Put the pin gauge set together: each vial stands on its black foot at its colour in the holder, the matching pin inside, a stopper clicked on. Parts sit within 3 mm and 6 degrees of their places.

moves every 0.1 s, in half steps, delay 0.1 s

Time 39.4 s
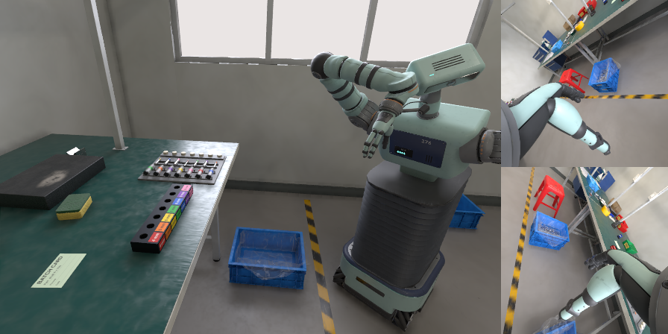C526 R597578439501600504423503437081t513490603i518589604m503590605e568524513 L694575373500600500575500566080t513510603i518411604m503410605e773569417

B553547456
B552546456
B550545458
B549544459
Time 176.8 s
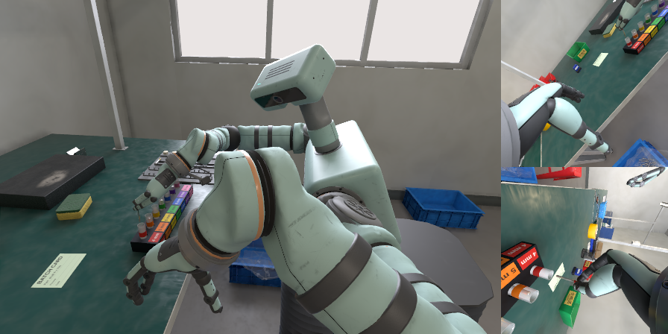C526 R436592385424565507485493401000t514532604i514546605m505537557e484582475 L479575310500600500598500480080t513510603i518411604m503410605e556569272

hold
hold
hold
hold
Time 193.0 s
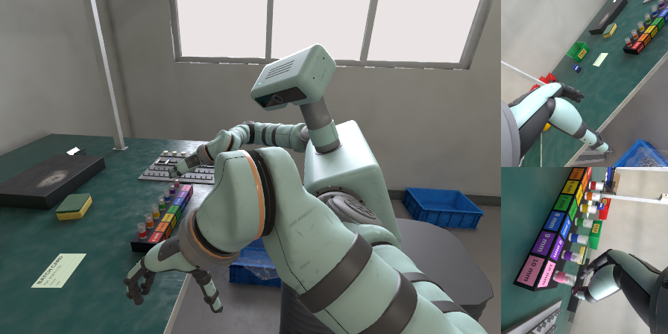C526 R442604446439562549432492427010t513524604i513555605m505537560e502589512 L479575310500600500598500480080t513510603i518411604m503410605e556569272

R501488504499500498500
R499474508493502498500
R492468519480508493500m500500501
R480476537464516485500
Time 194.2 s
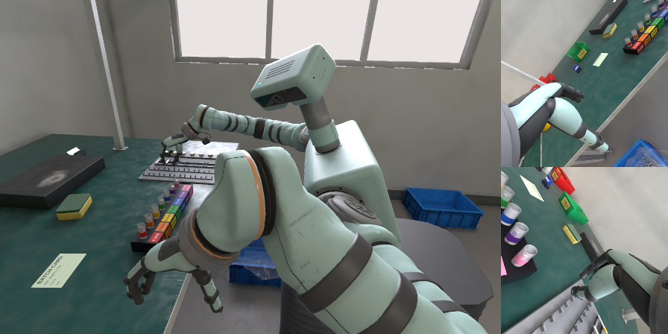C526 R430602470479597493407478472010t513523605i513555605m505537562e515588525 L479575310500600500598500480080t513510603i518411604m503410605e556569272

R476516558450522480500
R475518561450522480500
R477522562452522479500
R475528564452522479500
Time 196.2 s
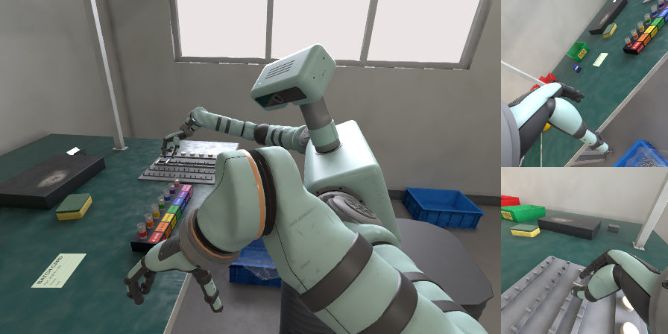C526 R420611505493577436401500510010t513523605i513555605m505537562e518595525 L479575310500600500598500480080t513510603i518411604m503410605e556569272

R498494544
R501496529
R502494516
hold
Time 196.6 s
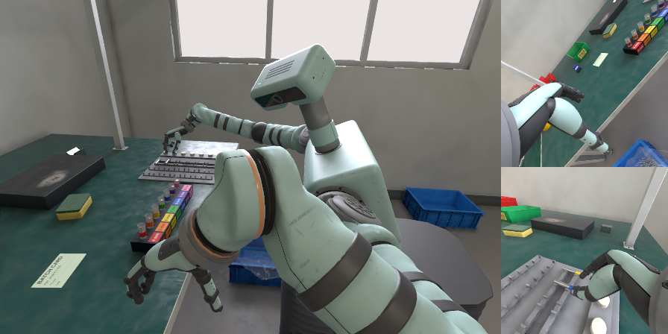C526 R419610514493577436401500510010t513523605i513555605m505537562e515593524 L479575310500600500598500480080t513510603i518411604m503410605e556569272

R503498500500500500500
hold
hold
R500508490
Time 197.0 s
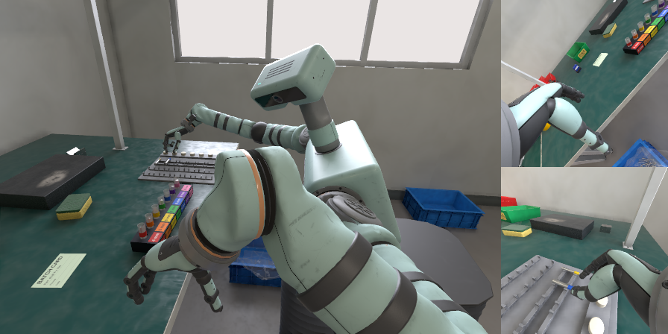C526 R419611514494577436401500510010t513523605i513555605m505537562e515593524 L479575310500600500598500480080t513510603i518411604m503410605e556569272

R500522483
R501526484
R500522487
R502516493
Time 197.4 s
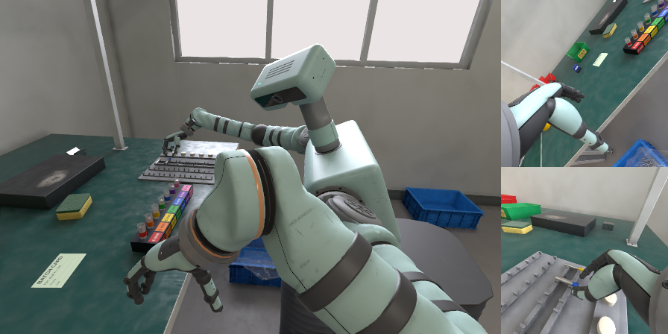C526 R418615511494577436401500510010t513523605i513555605m505537562e515595523 L479575310500600500598500480080t513510603i518411604m503410605e556569272

R503508498
hold
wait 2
Rt500506500i500495500
hold
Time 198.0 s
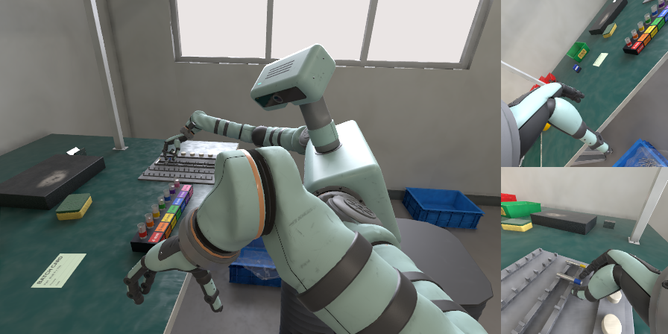C526 R418618511494577436401500510010t513523605i513555605m505537562e516597523 L479575310500600500598500480080t513510603i518411604m503410605e556569272

Rt500506500i500495500
Rt500503499
Rt500507498i501494498m500500499
Rt500502499i500498499m499500500
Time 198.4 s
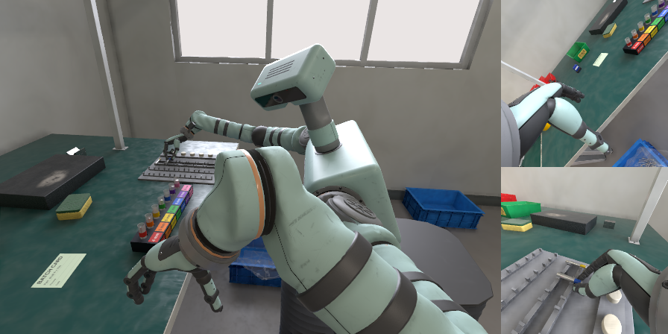C526 R418618511494577436401500510001t513530605i513550605m505537562e516597523 L479575310500600500598500480080t513510603i518411604m503410605e556569272

Rt500505499i501495499m500500499
Rt501509497i501492497m500500497
Rt501510497i502490497
Rt501510497m500500497
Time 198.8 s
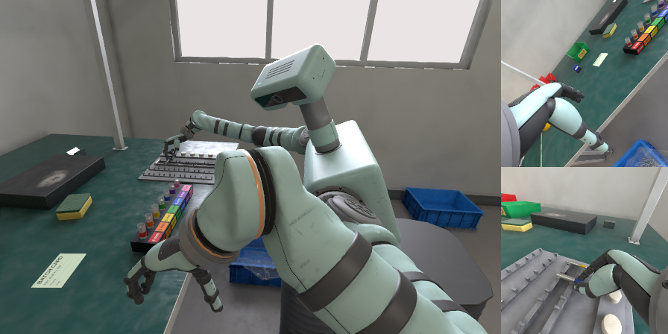C526 R418618511494577436401500510000t513532604i513548605m505537561e516597523 L479575310500600500598500480080t513510603i518411604m503410605e556569272

Rm500500497
hold
R502488499m500500497
R502470499t501508497i501492497
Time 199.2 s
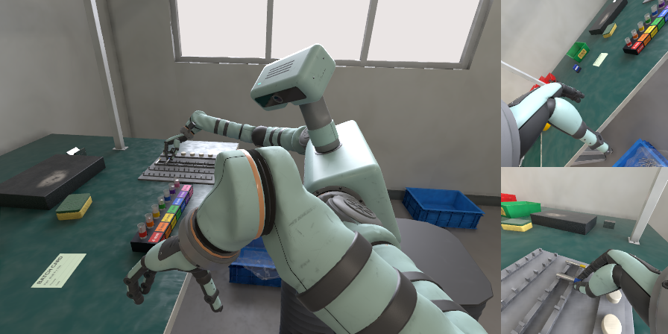C526 R418618511493577436401500510000t513532604i514548605m505537557e516597523 L479575310500600500598500480080t513510603i518411604m503410605e556569272

R509446478509496506500t501506498i501493498m500500498
R518422444526486515500i500494498m500500498
R525420416538476521500t501505498
R529432401545472524500i500495498m500501499
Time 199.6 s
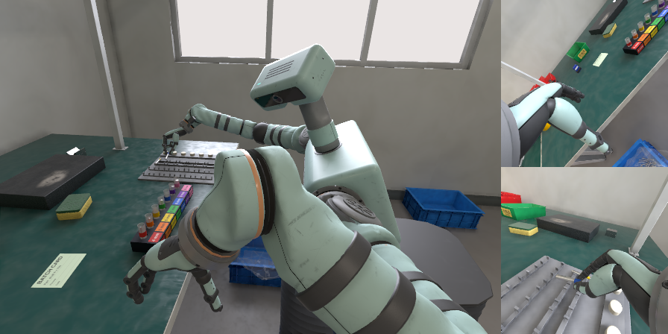C526 R420607505492582443400494505000t513532604i514548605m505537555e517593525 L479575310500600500598500480080t513510603i518411604m503410605e556569272

R530448396548472527500t501504499
R530458396548472527500t501506498i501494498
R531464395546470525500t501509497i501491497
R531468395546470525500t501510497m500500499
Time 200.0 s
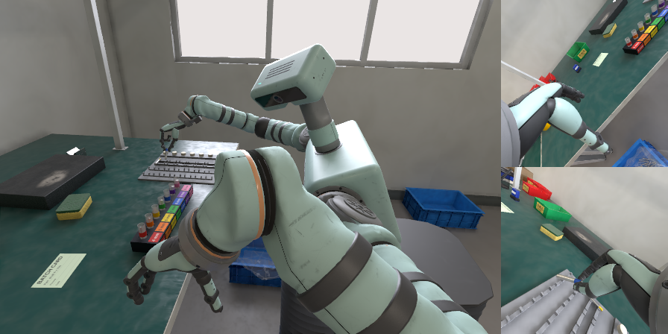C526 R426595481482596478406477476000t513532604i513548605m505538554e516587526 L479575310500600500598500480080t513510603i518411604m503410605e556569272

R532474396546470525500
R532478396546470525500
R532482396548472527500
R531484397548472527500t501508497i502492497
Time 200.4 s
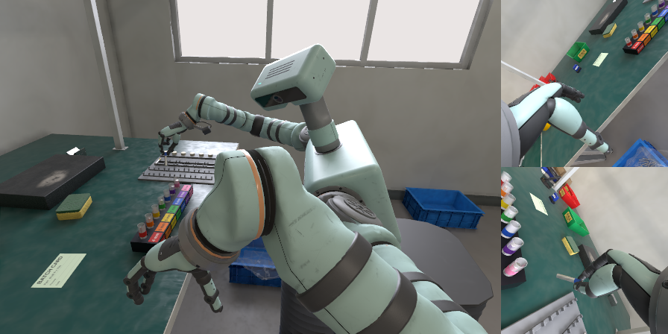C526 R431591462468594504417474450000t513532604i513548605m505538553e510584521 L479575310500600500598500480080t513510603i518411604m503410605e556569272

R532488399546472525500t501506498i501494498
R533494401546472525500
R531502405545472524500
R528510414540474523500
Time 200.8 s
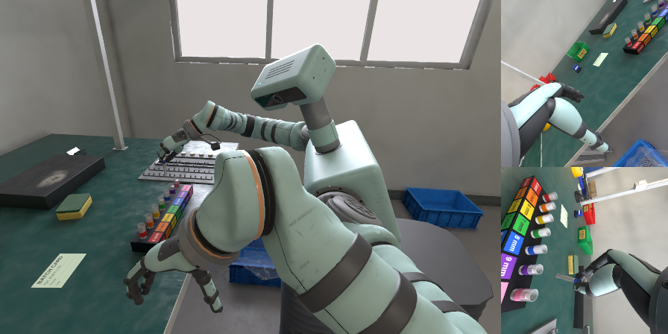C526 R437589440446580528435482426000t513532604i514548605m505538553e499581510 L479575310500600500598500480080t513510603i518411604m503410605e556569272

R523518438529482516500
R513520470513490508500
R504514492504496502500
R503506500
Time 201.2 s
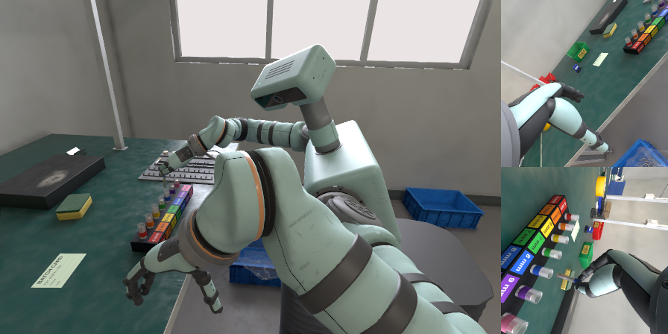C526 R440592426433565536448493415000t513532604i513548605m505538553e493582500 L479575309500600500598500480080t513510603i518411604m503410605e556569272

hold
hold
R501496502503500498500
R501496502505500494500
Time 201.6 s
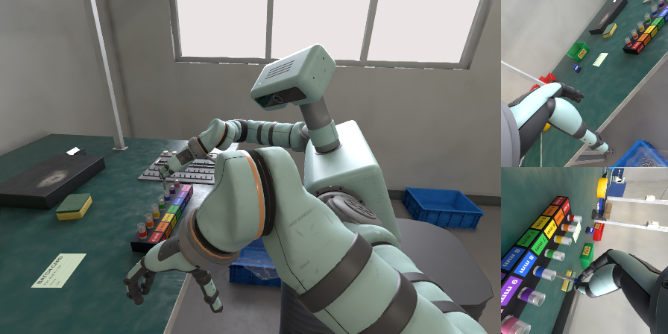C526 R440593426433565536448494415000t513532604i513548605m505538553e493582500 L479575310500600500598500480080t513510603i518411604m503410605e556569272

R501498502504500492500
R501502504505500494500
R502518503
R503534500502500499500
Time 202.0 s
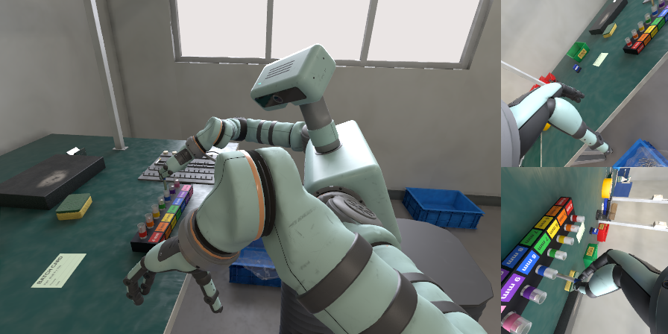C526 R440594426436567539448500415000t513532604i513548605m505538553e492580499 L479575310500600500598500480080t513510603i518411604m503410605e556569272

R501540502
R501534502
R503522500
R503508500
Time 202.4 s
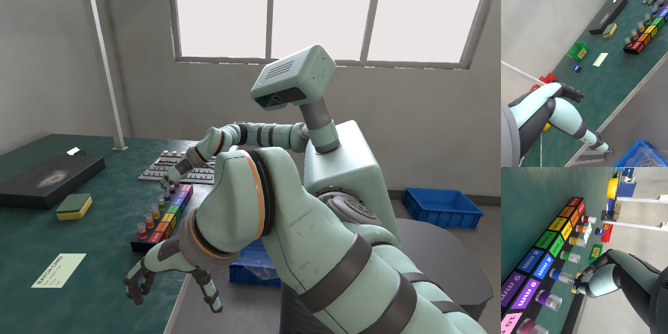C526 R440602426437567539448501415000t513532604i513548605m505538553e493586499 L479575310500600500598500480080t513510603i518411604m503410605e556569272

hold
R504498502
hold
hold
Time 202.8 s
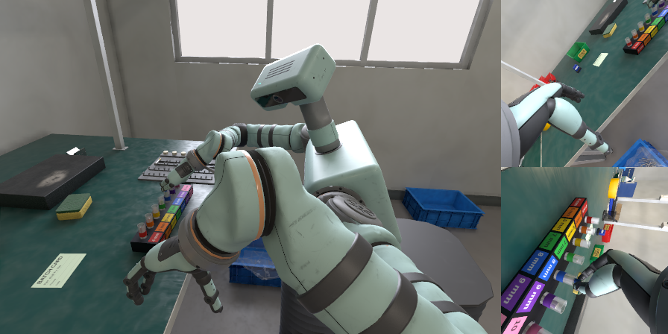C526 R440604426437567539448501415000t513532604i513548605m505538553e493587500 L479575310500600500598500480080t513510603i518411604m503410605e556569272

Rt500505498i501495498
Rt500502500i500498500
Rt500499500i500501500
Rt500499500i500501500
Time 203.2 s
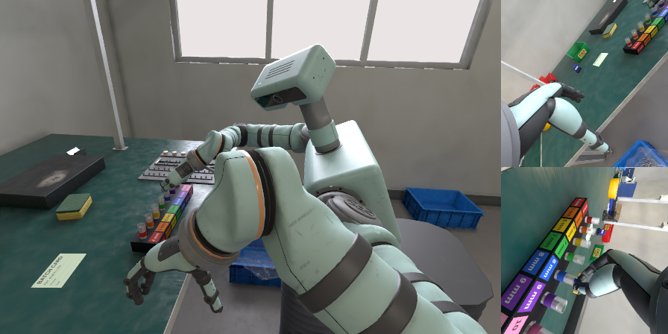C526 R440604426437567539448501415000t513531604i513549605m505538553e493587500 L479575310500600500598500480080t513510603i518411604m503410605e556569272

Rt500498500i500502500
Rt500498500i499503500
Rt500496500i499504500
Rt500496500m500500502
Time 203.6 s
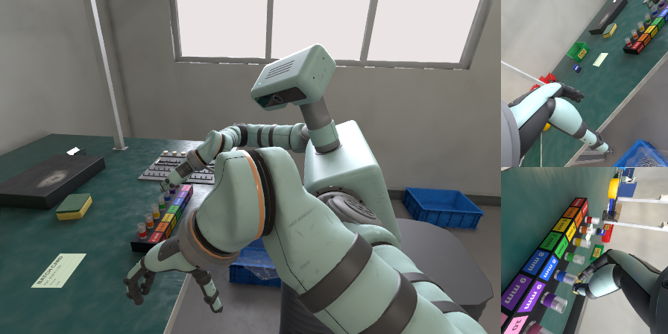C526 R440604426437567539448501415003t513529604i513551605m505538553e493587500 L479575310500600500598500480080t513510603i518411604m503410605e556569272

Rt500496500i500502500m500501504
Rm500499504
Rm500499506
Rm500499505
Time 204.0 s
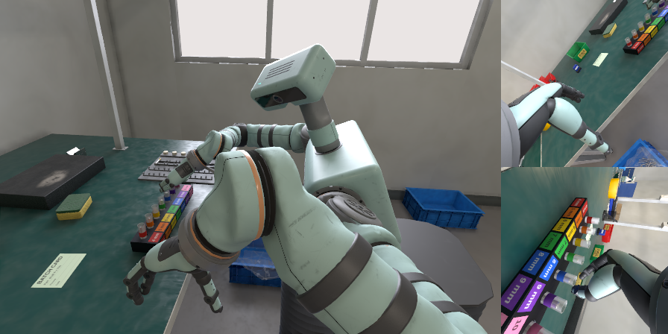C526 R440604426437567539448501415008t513525604i513554605m505537557e493587500 L479575310500600500598500480080t513510603i518411604m503410605e556569272

hold
hold
R501494502m500500502
R499478506496502498500
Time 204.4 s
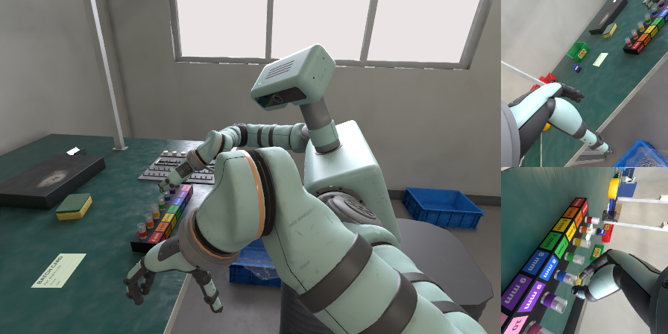C526 R440604426437567539448501415008t513525604i513554605m505537561e493587500 L479575310500600500598500480080t513510603i518411604m503410605e556569272

R495464514489506496500
R483462540476516488500
R469470565460526480500
R463484577452530476500
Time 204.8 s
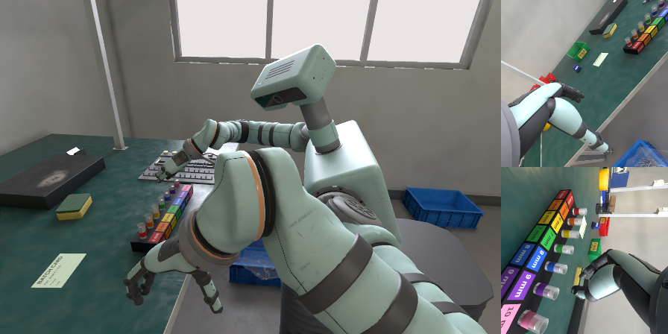C526 R437598432445576535440493420008t513525604i513554605m505537563e494584502 L479575309500600500598500480080t513510603i518411604m503410605e556569272

R463496580452530476500
R463502580452530476500
R464506579450530477500
R465510581450530477500
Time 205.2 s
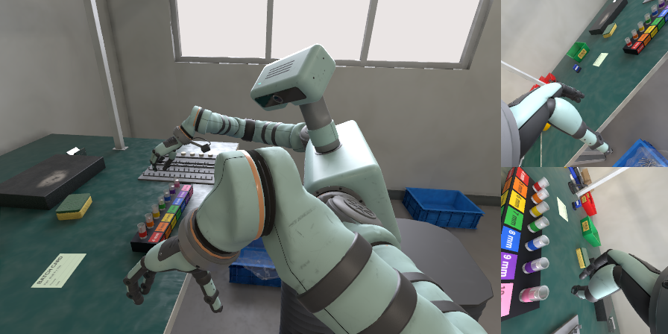C526 R429598449467594512422480441008t513525604i513554605m505537563e501586512 L479575310500600500598500480080t513510603i518411604m503410605e556569272

R464514582452530476500
R464516582453532477500
R465520583453532477500
R464524586452530476500
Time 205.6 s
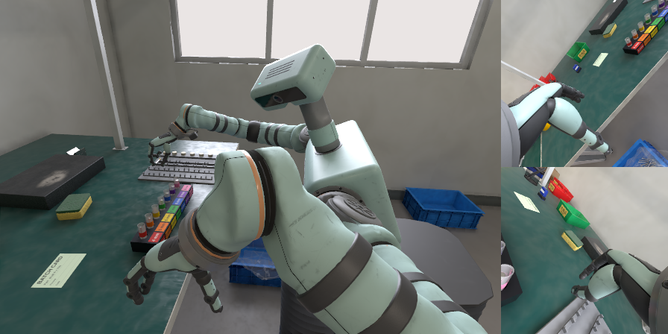C526 R422602465484597482407479470008t513525604i513554605m505537563e508590518 L479575310500600500598500480080t513510603i518411604m503410605e556569272

R466526588452530476500
R466530588453530477500
R468534588454530479500
R475538581461526481500
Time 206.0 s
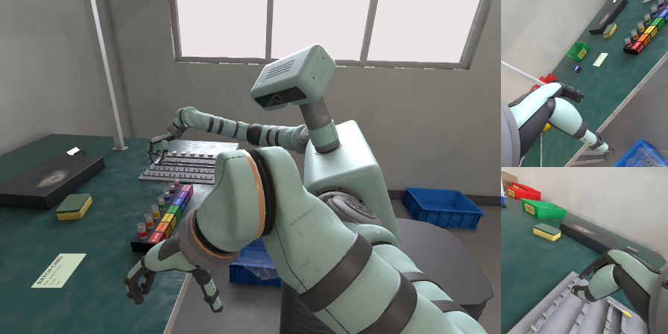C526 R414608484493586449400491498008t513525604i513554605m505537563e510593519 L479575310500600500598500480080t513510603i518411604m503410605e556569272

R485536566472518486500
R494528542487510492500
R500518520
R503510510
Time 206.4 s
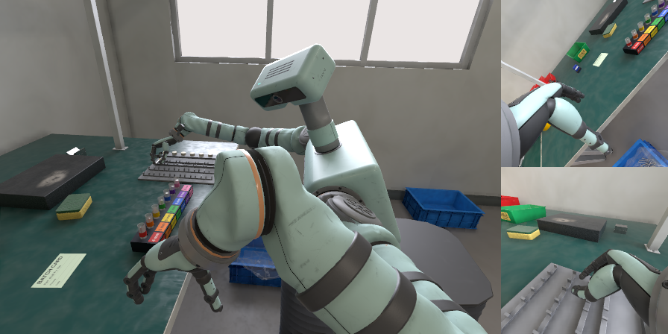C526 R411616496494576435401501510008t513525604i513554605m505537563e509596518 L479575310500600500598500480080t513510603i518411604m503410605e556569272

R504504509
R504500509
R503498508
R502496506
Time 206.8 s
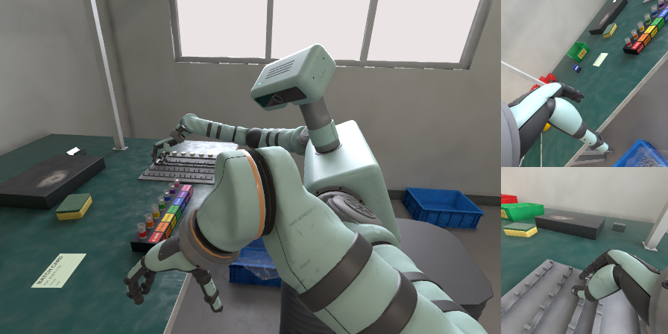C526 R411617498493576436401500511008t513525604i513554605m505537563e509597518 L479575310500600500598500480080t513510603i518411604m503410605e556569272

R502494503
R503484500
R501474504
R496470535
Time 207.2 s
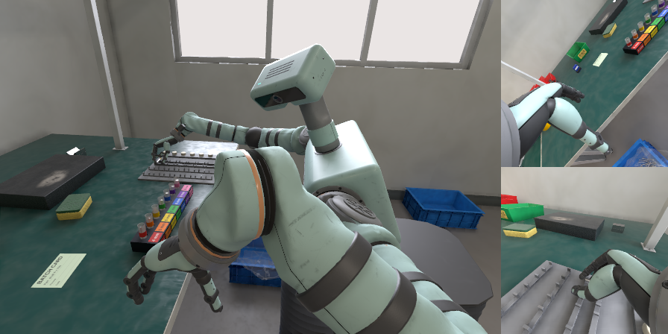C526 R411615499493577436401500510008t513525604i513554605m505537563e509596518 L479575310500600500598500480080t513510603i518411604m503410605e556569272

R491472564
R492482566
R497492552
R501494534
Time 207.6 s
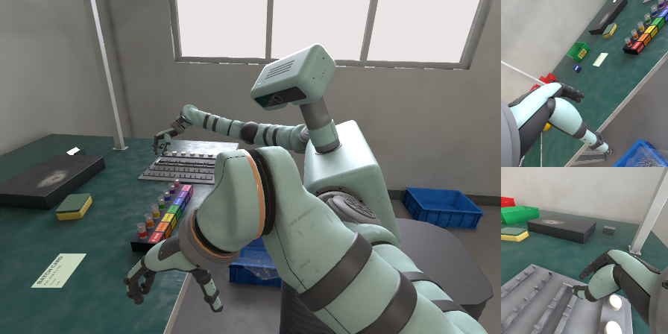C526 R409611511494576436401500510008t513525604i513554605m505537563e504590515 L479575310500600500598500480080t513510603i518411604m503410605e556569272

R503494520
R503496508
hold
hold
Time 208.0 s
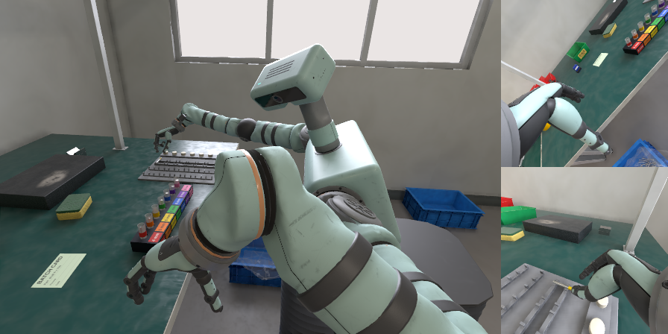C526 R409611515494576436401500510008t513525604i513554605m505537563e501586512 L479575310500600500598500480080t513510603i518411604m503410605e556569272

hold
hold
R509498498
hold
hold
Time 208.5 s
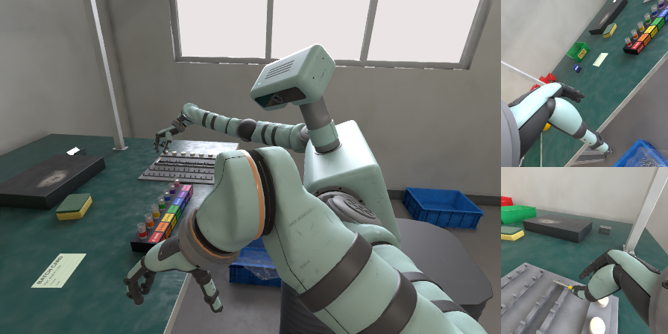C526 R409611515493577436401500510008t513525604i513554605m505537563e502586512 L479575310500600500598500480080t513510603i518411604m503410605e556569272

R503496498
hold
R505498496
R503508490
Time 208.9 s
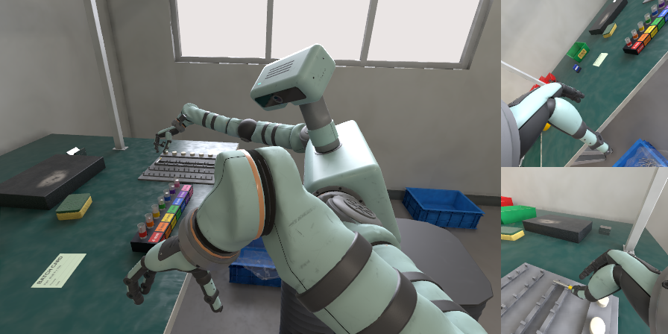C526 R409611515493577436401500510008t513525604i513554605m505537563e502586513 L479575310500600500598500480080t513510603i518411604m503410605e556569272

R502520486
R502524486
R502520489
R504514492
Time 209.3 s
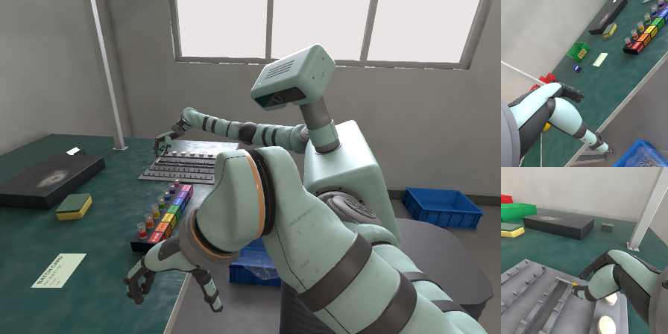C526 R408616512494577436401500510008t513525604i513554605m505537563e503590513 L479575310500600500598500480080t513510603i518411604m503410605e556569272

R505506496501500502500
hold
R504498499
hold
hold
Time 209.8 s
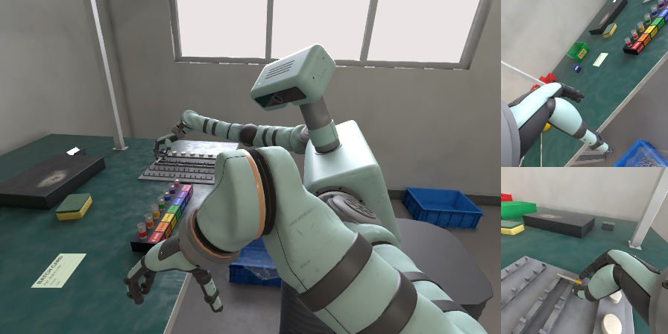C526 R408618512493577436401500510008t513525604i513554605m505537563e503592513 L479575310500600500598500480080t513510603i518411604m503410605e556569272

Rt500503500i500497500
R503496500t499505500i500495500
Rt500505500
Rt500503500
Rt501504499i501495499m500500499
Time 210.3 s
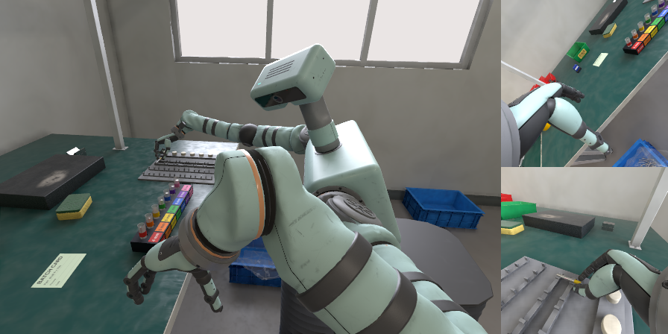C526 R408618512493577436401500510001t513529604i513550606m505537563e503591513 L479575310500600500598500480080t513510603i518411604m503410605e556569272

Rt500501500i500498500m499500500
Rt500502499i500497499
Rt500504499i501496499m500500498
hold
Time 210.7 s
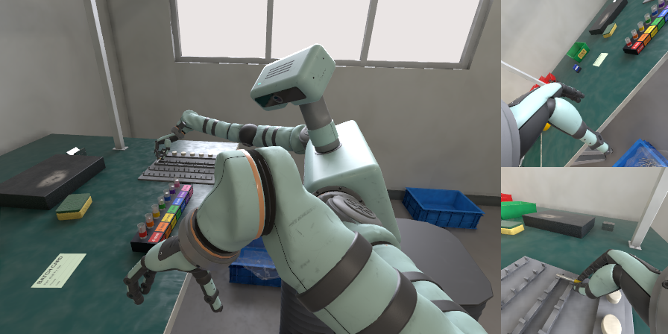C526 R408618512493577436401500510000t513531604i513547605m505537562e503591513 L479575310500600500598500480080t513510603i518411604m503410605e556569272

Rt500505499m501500497
Ri500496499m500500497
hold
R504494499i500495498m500500497
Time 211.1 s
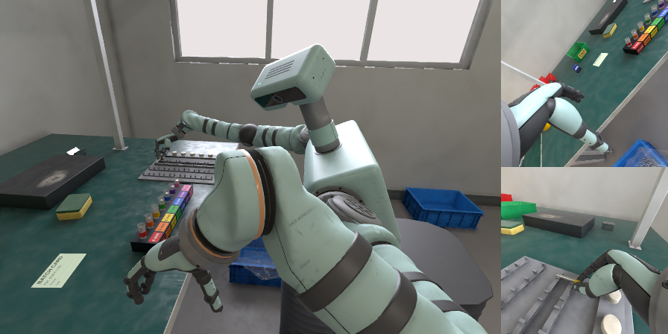C526 R408618512493577436401500510000t513532604i514547605m505537559e503591513 L479575310500600500598500480080t513510603i518411604m503410605e556569272

R504480499
R507460492501498502500i501496499
R514436462513490510500
R525422426526482518500i501495499
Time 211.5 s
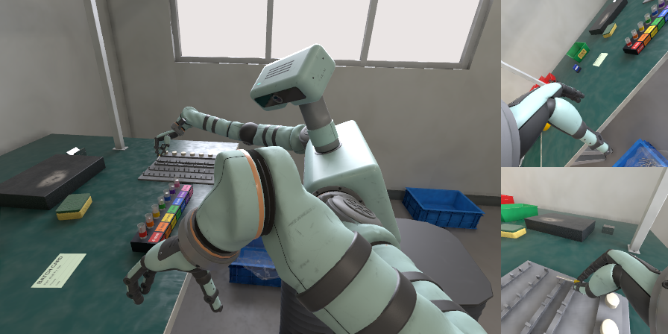C526 R409612510493578438400498509000t513532604i514547605m505537557e503590514 L479575310500600500598500480080t513510603i518411604m503410605e556569272

R533426401534476525500t501504499
R537436385538470527500t501503499i500497499
R539448381540468527500m500500501
R538456380541468529500t501502499i500498499e497488500
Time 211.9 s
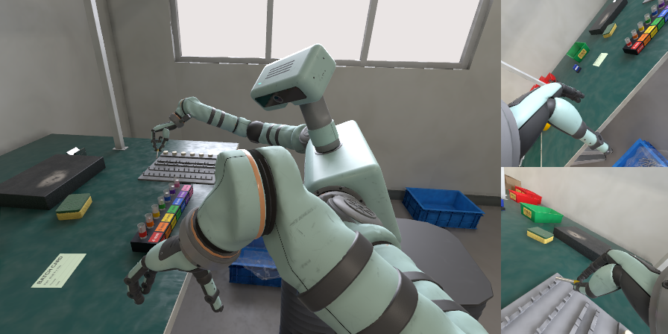C526 R416597486486592463404479483000t513531604i514547606m505537556e511590521 L479575310500600500598500480080t513510603i518411604m503410605e556569272

R538462380541468529500i500498499m500500502
R539466381541468529500t500501500m500500502
R540470380540468530500t500504499i500496499
R539474381540468530500t501505499i501495499m500500499
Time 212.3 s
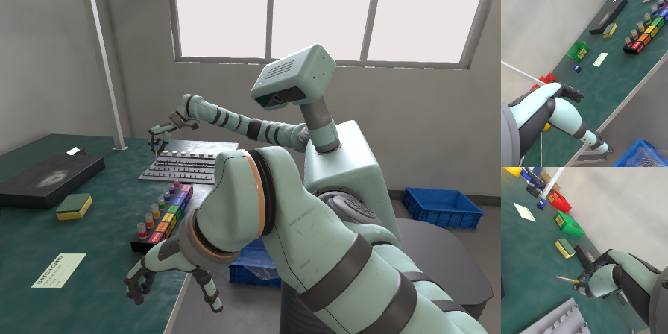C526 R422591463473595486415470457000t513531604i514547605m505537558e509588519 L479575310500600500598500480080t513510603i518411604m503410605e556569272

R537478383541468529500
R538482384540468527500m500500498
R541486385541470529500t500504499i500497499
R540490386541470529500t500503499
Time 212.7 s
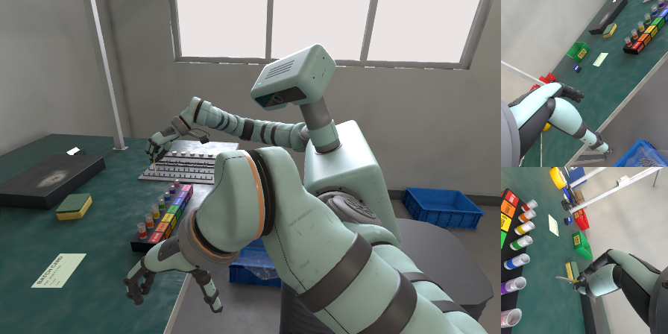C526 R429587438453588508435472429000t513532604i514546606m506537557e500585511 L479575310500600500598500480080t513510603i518411604m503410605e556569272

R540496386540470527500t500502499i500498499m500500501
R539504389540470527500m500500502
R534516405535474524500i500499499
R526526428526478518500t500502500m500500502
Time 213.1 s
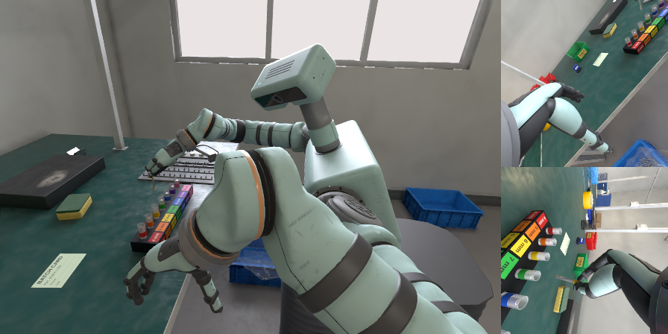C526 R436587413433571521458487410000t513531604i514547605m506537558e490581495 L479575310500600500598500480080t513510603i518411604m503410605e556569272

R516526461516488511500t501504499i501496499m500500501
R508520487t501505499i501495499m500500499
R504508499i501494498m500500498
Ri500495499
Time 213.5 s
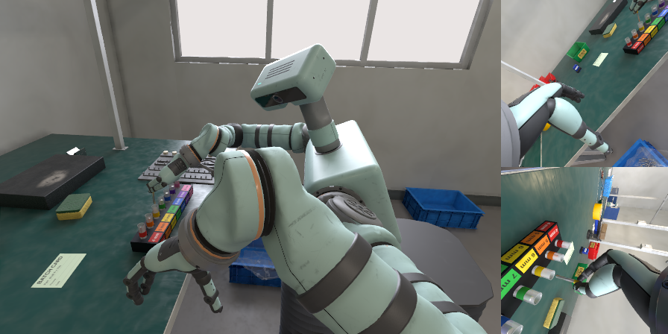C526 R439593405427564523465493406000t513532604i514546605m506537559e487583487 L479575310500600500598500480080t513510603i518411604m503410605e556569272

Rt500504499i500497499
R501498502500498500500t500503499
Rt500502499i500498499
Rm500500501
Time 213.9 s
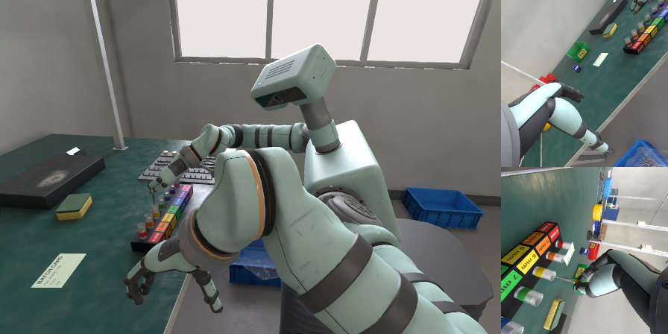C526 R439593405427565522466493406000t513531604i514547606m506537557e487584488 L479575310500600500598500480080t513510603i518411604m503410605e556569272

hold
Rt500502500m500500502
R502496503t501504499i501496499
R501496504t501505499i501495499m500500499
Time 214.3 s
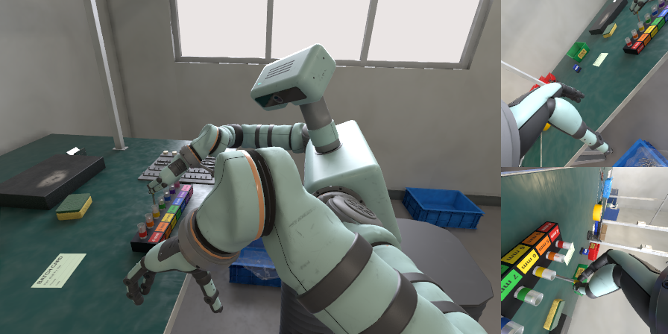C526 R439593405427565522466493406000t513531604i514547605m506537559e487584488 L479575310500600500598500480080t513510603i518411604m503410605e556569272

Ri501496499
Rt500503499i500497499
hold
Rt500502499i500498499m500500501
